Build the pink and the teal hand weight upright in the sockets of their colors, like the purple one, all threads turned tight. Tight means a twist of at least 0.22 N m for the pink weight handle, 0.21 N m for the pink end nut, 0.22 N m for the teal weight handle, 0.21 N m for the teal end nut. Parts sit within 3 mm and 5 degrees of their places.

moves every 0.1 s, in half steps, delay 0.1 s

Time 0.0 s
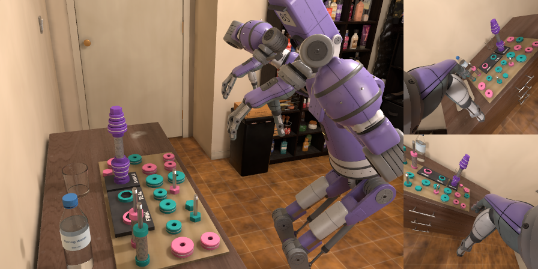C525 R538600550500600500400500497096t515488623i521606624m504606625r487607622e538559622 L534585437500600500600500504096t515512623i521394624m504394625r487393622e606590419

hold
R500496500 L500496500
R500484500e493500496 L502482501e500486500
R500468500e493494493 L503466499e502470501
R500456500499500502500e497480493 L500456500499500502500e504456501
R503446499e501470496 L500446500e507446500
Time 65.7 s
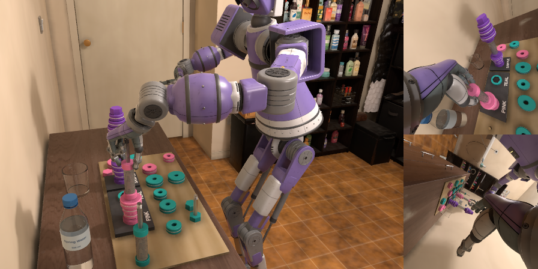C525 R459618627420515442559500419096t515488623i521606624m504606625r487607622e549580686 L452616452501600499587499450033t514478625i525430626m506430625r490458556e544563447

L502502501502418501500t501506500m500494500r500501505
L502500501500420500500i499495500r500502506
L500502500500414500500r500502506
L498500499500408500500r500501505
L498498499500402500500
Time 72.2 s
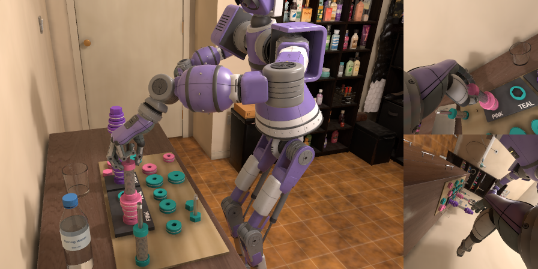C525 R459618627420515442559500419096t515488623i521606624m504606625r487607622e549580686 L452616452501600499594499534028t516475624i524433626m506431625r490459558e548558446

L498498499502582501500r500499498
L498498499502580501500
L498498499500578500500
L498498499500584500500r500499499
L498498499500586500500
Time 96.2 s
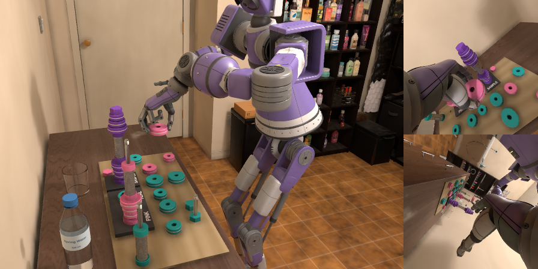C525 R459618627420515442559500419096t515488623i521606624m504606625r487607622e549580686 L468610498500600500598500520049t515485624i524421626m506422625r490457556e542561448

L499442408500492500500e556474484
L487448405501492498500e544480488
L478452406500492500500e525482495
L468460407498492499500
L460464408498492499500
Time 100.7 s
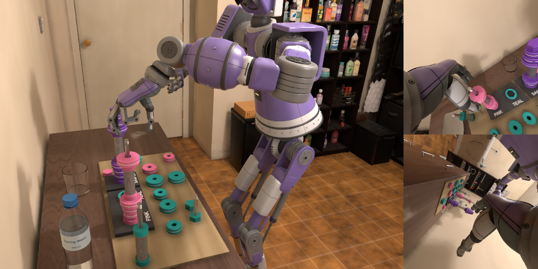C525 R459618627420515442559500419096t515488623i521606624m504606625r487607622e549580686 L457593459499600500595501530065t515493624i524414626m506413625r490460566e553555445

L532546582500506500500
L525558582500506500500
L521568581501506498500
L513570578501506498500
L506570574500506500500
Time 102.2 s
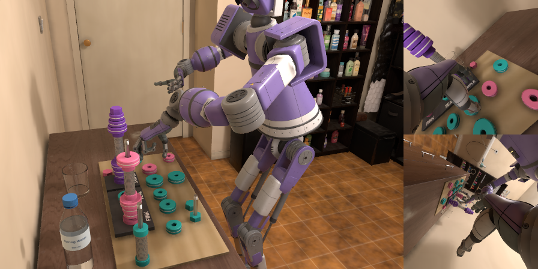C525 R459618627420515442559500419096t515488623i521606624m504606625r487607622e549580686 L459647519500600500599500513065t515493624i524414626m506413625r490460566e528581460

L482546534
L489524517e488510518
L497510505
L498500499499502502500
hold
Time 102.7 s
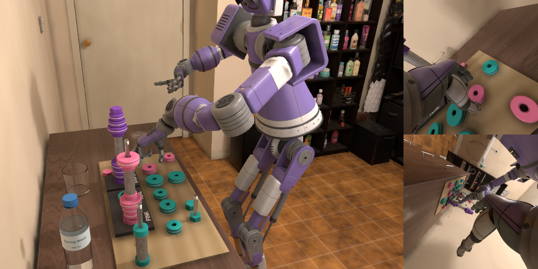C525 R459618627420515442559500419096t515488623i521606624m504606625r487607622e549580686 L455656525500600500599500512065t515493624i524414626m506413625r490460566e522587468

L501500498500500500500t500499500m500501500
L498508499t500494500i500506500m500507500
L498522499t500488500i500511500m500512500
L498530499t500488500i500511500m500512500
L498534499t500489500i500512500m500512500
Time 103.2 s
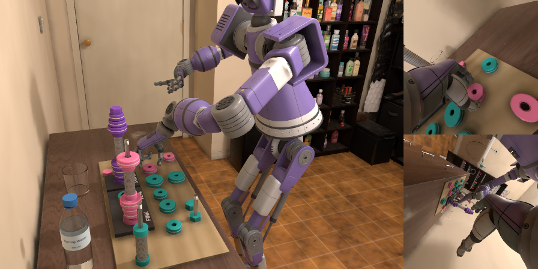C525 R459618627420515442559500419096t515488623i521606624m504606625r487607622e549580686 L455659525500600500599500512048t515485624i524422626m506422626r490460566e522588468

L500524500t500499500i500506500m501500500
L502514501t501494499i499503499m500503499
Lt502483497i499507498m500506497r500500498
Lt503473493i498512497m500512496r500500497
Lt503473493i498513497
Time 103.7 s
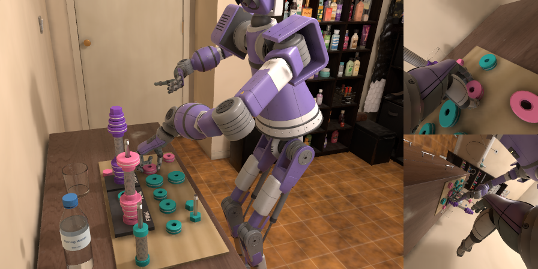C525 R459618627420515442559500419096t515488623i521606624m504606625r487607622e549580686 L455663525500600500599500512042t515483624i524425625m506426625r490460565e523591470

Lt503472493i498515497m500513496r500500497
L502500501r500500497
L503484499
L503462495500498500500r500499497e497478486
L506432484e503462473
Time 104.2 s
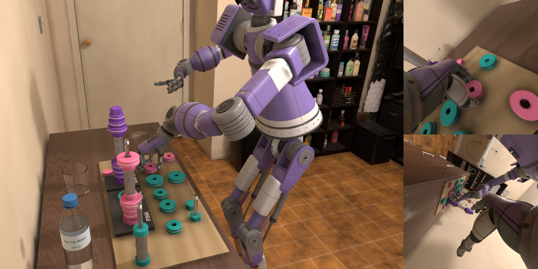C525 R459618627420515442559500419096t515488623i521606624m504606625r487607622e549580686 L456661525500600500599500512041t515482624i524426625m506427625r490460560e523590469

L513412473500496500500e514452461
L520404463500494500500r500499498e522446457
L521404454500494500500e528444454
L520404448500494500500e534444456
L519410446501494498500r500499499e539448459
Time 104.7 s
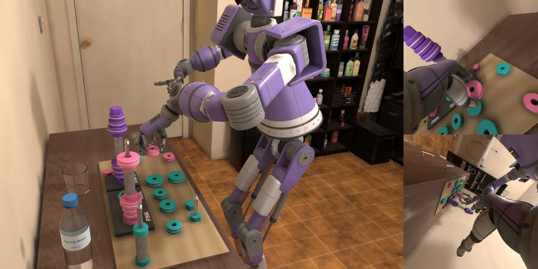C525 R459618627420515442559500419096t515488623i521606624m504606625r487607622e549580686 L459640517499600500599501516041t515482624i524426625m506427625r490458557e527578459

L517414442501494498500e544448462
L516416436500494500500e550450464
L512416431500494500500e553452468
L509422429498494499500e548458474
L503422423498492499500e549460477
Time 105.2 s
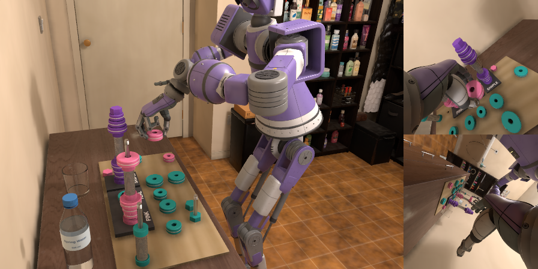C525 R459618627420515442559500419096t515488623i521606624m504606625r487607622e549580686 L464617500500600500598500521041t515482624i524426625m506427625r490457556e540565449

L501428419500492500500e548466482
L495436417500494500500e540472486
L490440414500494500500e533476491
L482446408500494500500
L474456408500494500500
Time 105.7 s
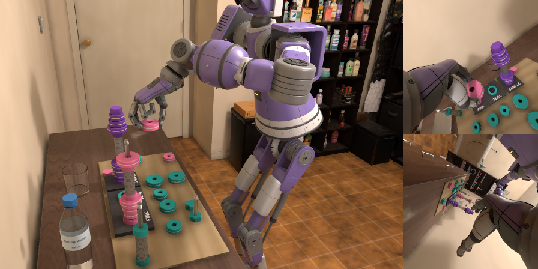C525 R459618627420515442559500419096t515488623i521606624m504606625r487607622e549580686 L463597476500600500596500528041t515482624i524426625m506427625r490457556e552556445

L467472408500494500500
L459482410500494500500
L461496428
L470508451497496501500
L483510474
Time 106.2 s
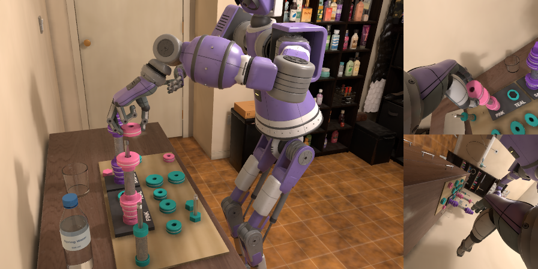C525 R459618627420515442559500419096t515488623i521606624m504606625r487607622e549580686 L455592455501600501595499532041t515482624i524426625m506427625r490457556e551555445

L494504491
hold
hold
L499502502
L499506502
L499514502
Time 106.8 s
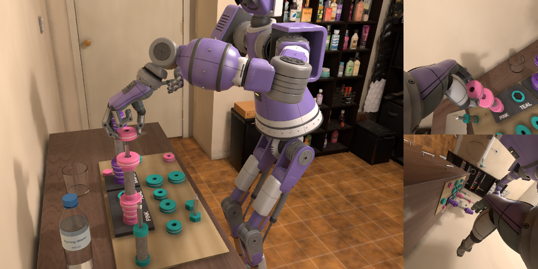C525 R459618627420515442559500419096t515488623i521606624m504606625r487607622e549580686 L453593451500600500594500533041t515482624i524426625m506427625r490457556e549555445

L500524500
L502542501e506508499
L502554501t502479496i499512498m500509498e506510499
L500546500t501493499i500504499m500503499
L500532500t500501500i500499500m500499500
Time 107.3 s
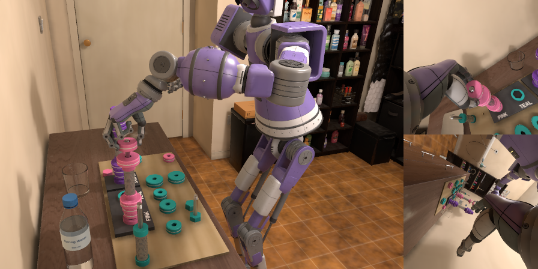C525 R459618627420515442559500419096t515488623i521606624m504606625r487607622e549580686 L453603451500600500594500533041t515482624i524425625m506427625r490457556e550557445

L502516501t500501500
Lt500501500i499498500m500498500
Lt500502500i500498500m500498500
L500500500t500505500i500494500m500495500r500501501
Lt500507500i500492500m500491500r500501505
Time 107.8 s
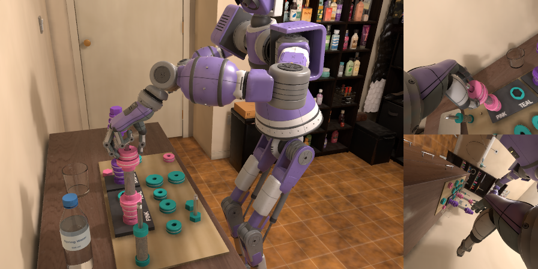C525 R459618627420515442559500419096t515488623i521606624m504606625r487607622e549580686 L453607451500600500594500533046t515485624i524423625m506424625r490457556e550559445

Lt500505500i500494500m500493500r500501505
Lr500501505
L500486500t500498500i500502500m500501500r500501505
L500464500m500502500r500501504
L502448508r500501503
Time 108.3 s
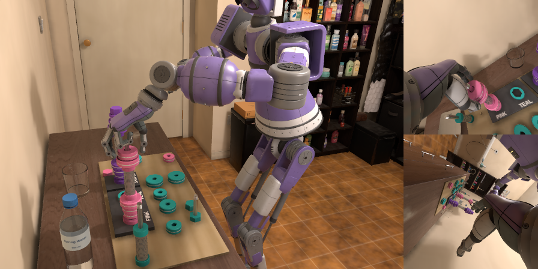C525 R459618627420515442559500419096t515488623i521606624m504606625r487607622e549580686 L453606451500600500594500533060t515491624i524416626m506416625r490459563e550559445

L505444525
L510464550
L515498575
L517526590
L519544594e485510504
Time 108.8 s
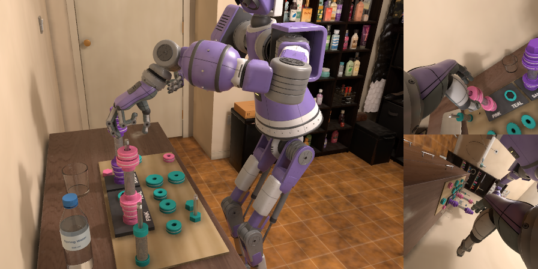C525 R459618627420515442559500419096t515488623i521606624m504606625r487607622e549580686 L455596462500600499594500533057t515489624i524418626m506418625r490460566e549556445

L519556597e478514507
L519558594e472520510
L518560592e464526514
L517560590e459530518
L517562590e456534523
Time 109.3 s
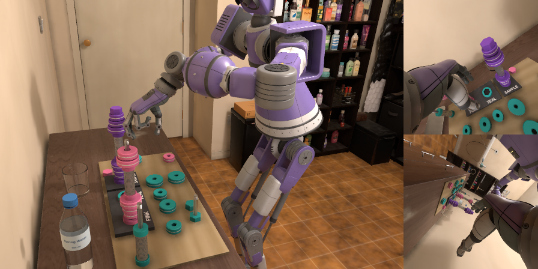C525 R459618627420515442559500419096t515488623i521606624m504606625r487607622e549580686 L460611487500600499594500534057t515489624i524418626m506418625r490460566e543561448

L518562589e452536528
L518562589e450540532
L519562590e447546539
L518560589e448548545
L518560589e451550552
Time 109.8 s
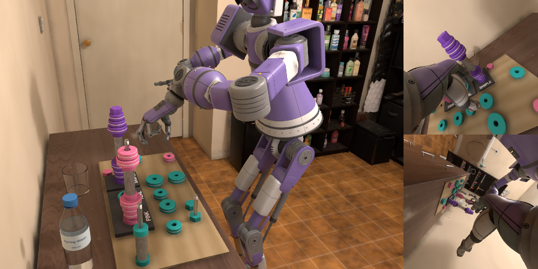C525 R459618627420515442559500419096t515488623i521606624m504606625r487607622e549580686 L464628512500600500594500533056t515489624i524418626m506418625r490460566e529572456

L518562589e454552558
L518562589e457554565
L518566589e462556568
L517564583e469554568
L514558569e480546559
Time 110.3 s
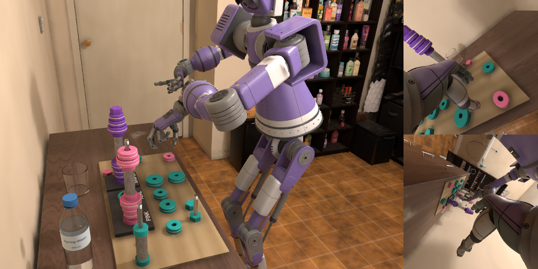C525 R459618627420515442559500419096t515488623i521606624m504606625r487607622e549580686 L469645536500600499594500533056t515489624i524418626m506418625r490460566e516586473

L511548545e491534542
L506532523
L503516509
hold
hold
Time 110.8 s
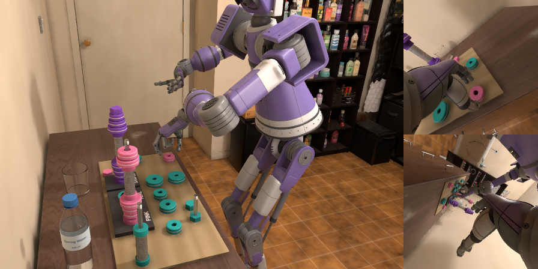C525 R459618627420515442559500419096t515488623i521606624m504606625r487607622e549580686 L471656547500600500594500534056t515489624i524418626m506418625r490460566e514594483

L498514499t500495500i500505500m500506500
L496528499t500489500i500511500m500511500
L497534501t500489500i500512500m500512500
L500532500t500489500i500513500m500512500
L501522498t500502500i500506500m500501500
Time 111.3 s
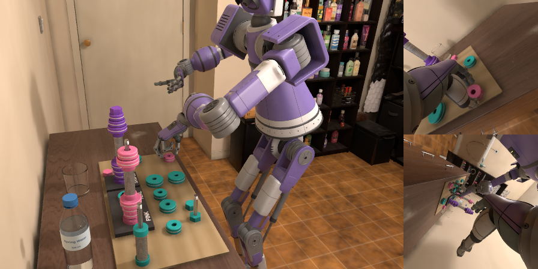C525 R459618627420515442559500419096t515488623i521606624m504606625r487607622e549580686 L471659547500600500594500533042t515482625i524425626m506426625r490460566e514596484

Lt501496499i499502499m500502499
Lt502484497i498505498m500504498r500499498
Lt503477495i498508498m500508497r500500497
Lt502483496i499507498m500507497r500500497
Lt502482496i499510498m500509497r500500497
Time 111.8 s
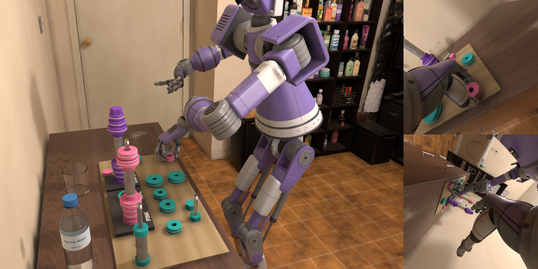C525 R459618627420515442559500419096t515488623i521606624m504606625r487607622e549580686 L471663547500600500594500533035t515479624i524429625m506430625r490459564e515598484

Li499511498r500500497
Lt502481496r500500497
L498488496r500499497
L497468491t502480495m500509497r500499497e493478486
L494442477t502478495i498512497m499510497r500499497e494464469
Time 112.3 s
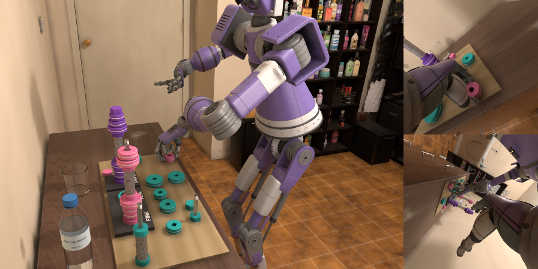C525 R459618627420515442559500419096t515488623i521606624m504606625r487607622e549580686 L471662547500600500594500533035t515479624i524430626m506430625r490459559e515597484

L490426457t502477494i498513497m499511497r500499498e502454453
L488418442t502475493e512446443
L485416432i498514496m500511496r500499499e518440437
L486420428r500499499e525442437
L487424426e533444440
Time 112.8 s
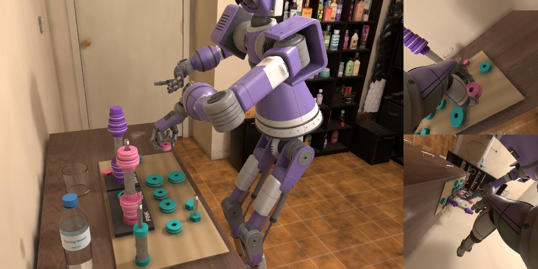C525 R459618627420515442559500419096t515488623i521606624m504606625r487607622e549580686 L468643534500600500594500533034t515479624i524430626m506431625r490458556e517585472

L483424424e538444443
L484426422e543444447
L484434422e544448452
L483434421
L484436420
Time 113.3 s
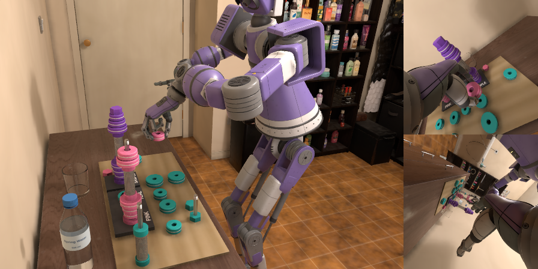C525 R459618627420515442559500419096t515488623i521606624m504606625r487607622e549580686 L464623514500600500594500533034t514479624i524430626m506431625r490457556e527570457

L483436417
L483438414
L482440411
L483446414
L482446408e537472484
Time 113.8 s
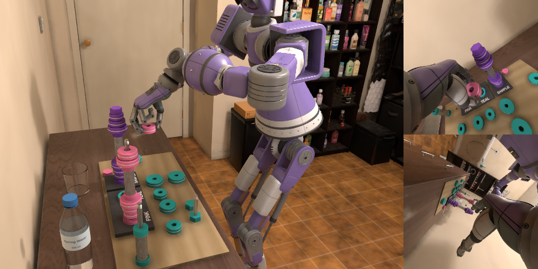C525 R459618627420515442559500419096t515488623i521606624m504606625r487607622e549580686 L460608493500600500594500533034t514479624i524430626m506431625r490457556e541560449

L481448406e532474488
L481454406e524482492
L480462407e518488495
L481472406e512492496
L485484418e509496497
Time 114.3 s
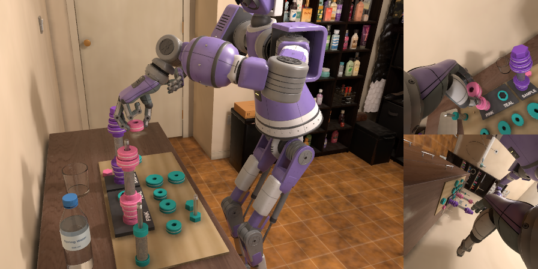C525 R459618627420515442559500419096t515488623i521606624m504606625r487607622e549580686 L456595468500600500594500533034t514479624i524430626m506431625r490457556e548555446

L489504440
L492510468
L496506488
hold
L502500501
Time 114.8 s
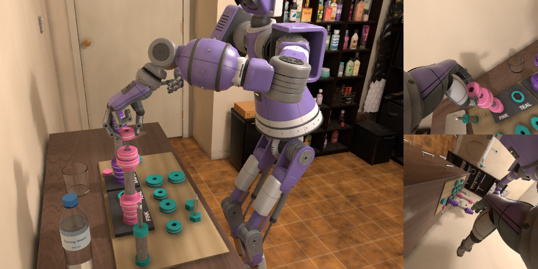C525 R459618627420515442559500419096t515488623i521606624m504606625r487607622e549580686 L452593451500600500594500533034t514479624i524430626m506431625r490457556e549555445

hold
hold
L499502502
L499508502
L501514503
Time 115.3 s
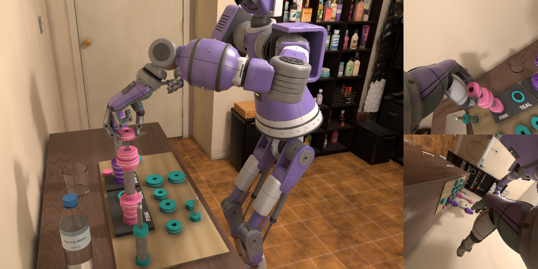C525 R459618627420515442559500419096t515488623i521606624m504606625r487607622e549580686 L452594451500600500594500533034t514479624i524430626m506431625r490457556e549555445

L502522501
L500530500
L500532500t500487497i499507498m500506498
L500526500t500499500i500499500m500500501
L500514500t500501500m500499500
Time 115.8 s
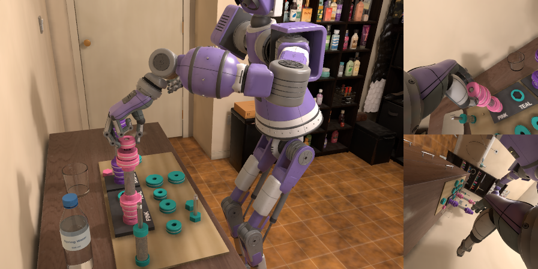C525 R459618627420515442559500419096t515488623i521606624m504606625r487607622e549580686 L453601452500600500594500533034t514479624i524430625m506431625r490457556e550558445

Lt500501500i500499500m500498500
Lt500501500i500498500m500498499
Lt500502500i500497500m500497500
Lt501507500i500491500m500491500r500502504
Lt501505500i500493500r500501505
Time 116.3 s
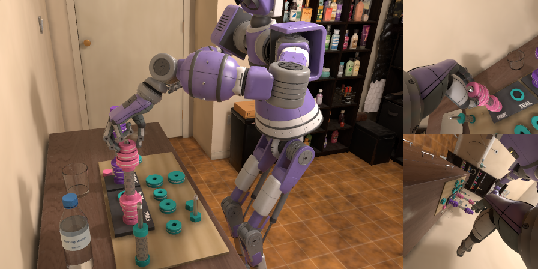C525 R459618627420515442559500419096t515488623i521606624m504606625r487607622e549580686 L452602452500600500594500533040t514482624i524427626m506428625r490457556e550558445

Lr500501505
L500496500t500494500i500504500m501504500r500501507
L500480500t500492500i500511500m501511500
L503460499t500496500i500505500m500505500r500501504
L519448503t501492499i500503499m500502499r500500501
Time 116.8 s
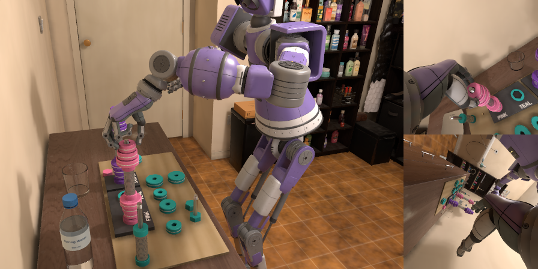C525 R459618627420515442559500419096t515488623i521606624m504606625r487607622e549580686 L453599451500600500594500533039t515481624i524427626m507427625r490460565e550558445

L543450507t501483497i499506499m500505498r500500497
L567472508t502475494i499511498m500510497
L582500511t499502501i500503501m500503501r500500501e578494487
L585528513t499503501i500501500m500500501r500500502e582500492
L583550512t499512503i501497501m500497502r500500502
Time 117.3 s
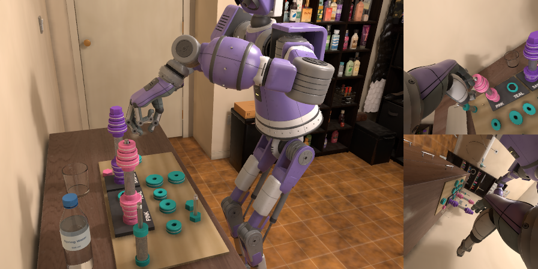C525 R459618627420515442559500419096t515488623i521606624m504606625r487607622e549580686 L468593454500600499594501533018t516467623i523434625m506433624r490460565e561555443

L573566510r500500501
L565576510
L559576508i500499500
L555582508
L549586506
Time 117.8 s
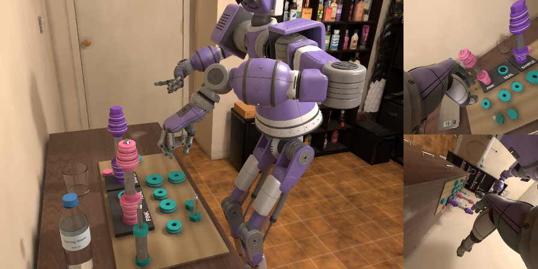C525 R459618627420515442559500419096t515488623i521606624m504606625r487607622e548580686 L485609456500600499594500533028t515474624i524432625m506431625r490460566e581557443

L543590507
L539588507
L533584505
L522568503
L512548501
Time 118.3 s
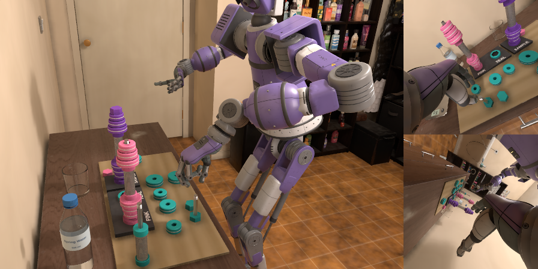C525 R459618627420515442559500419096t515488623i521606624m504606625r487607622e548580686 L497635458500600500594500533028t515474624i524432625m506431625r490460566e588559445

L504524501
hold
hold
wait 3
L498500499
hold
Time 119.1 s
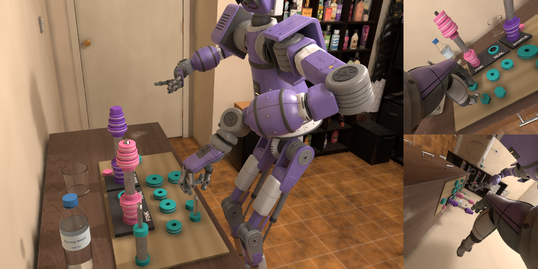C525 R459618627420515442559500419096t515488623i521606624m504606625r487607622e548580686 L498639458500600500594500533028t515474624i524432625m506431625r490460566e587560445

hold
hold
L498512499
L499528497
L500546500
L500556500t500498500i500503500m500503500
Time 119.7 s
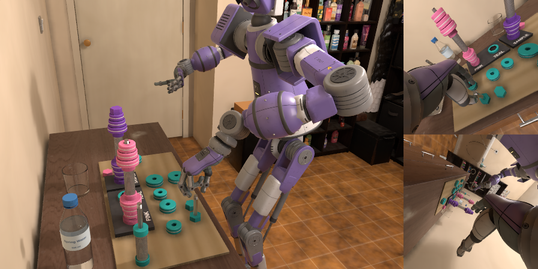C525 R459618627420515442559500419096t515488623i521606624m504606625r487607622e548580686 L498642458500600500594500533028t515474624i524432625m506431625r490460566e586561444

L500552500t500495500i500505500m500505500
L500536500i500505500m500505500
L500518500t500496500i500505500m500505500
Lt500496500i500505500m500505500
Li500505500m500505500
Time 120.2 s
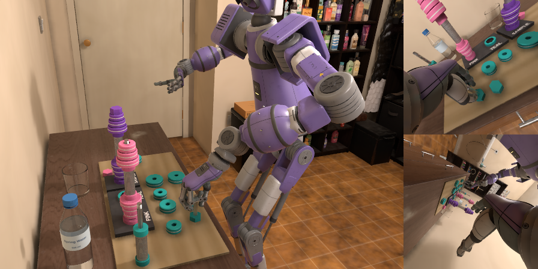C525 R459618627420515442559500419096t515488623i521606624m504606625r487607622e548580686 L498653458500600500594500533018t515470624i524437625m506437625r490460566e581565444

Lt500496500i500505500m500506500
Lt500496500i500505500m500506500
Lt500496500i500506500m500506500
L500500500t500501500i500506500m500503500
Lt500496499i499502499m500502498
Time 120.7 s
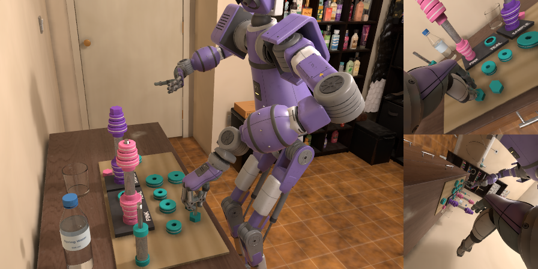C525 R459618627420515442559500419096t515488623i521606624m504606625r487607622e548580686 L498653458500600500594500533007t515466625i524444626m506444626r490460566e581565444

Lt500491497i499502498m500503497r500500498
Lt501489497m500503498r500500497
L500500500t501492498r500500497
L502502501t500494498r500500497
Li499503499r500500497
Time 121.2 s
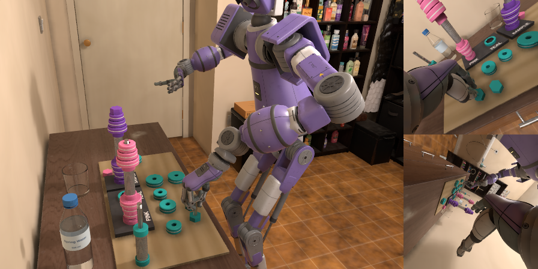C525 R459618627420515442559500419096t515488623i521606624m504606625r487607622e548580686 L498653458500600500594500533004t516464624i524445625m507445625r490460563e581565444

Lr500500497
hold
Lr500499498
L498488499
L496466502502502501500
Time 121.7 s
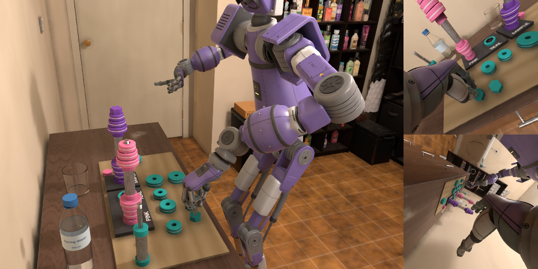C525 R459618627420515442559500419096t515488623i521606624m504606625r487607622e548580686 L498654458500600500594500533005t515464624i524445625m507445625r490459559e581565444

L480450516502504501500t500493498m499504498r500499498
L457446532500506500500e474494495
L434456545500508500500t501492498m499505498
L416472547500508500500t501491498i499504499r500499499
L407486549500510500500t501491497
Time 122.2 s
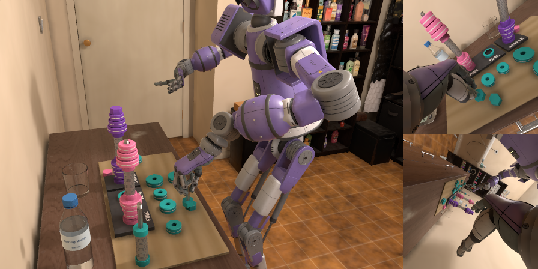C525 R459618627420515442559500419096t515488623i521606624m504606625r487607622e549580686 L490643464500600500596500529004t515464624i524445625m506445625r490458557e577564443

L403496544500510500500t500492497m500505497
L402502538500508500500
L398504533500508500500e401514523
L400506524500510500500e407510527
L401510518499508502500e414512532
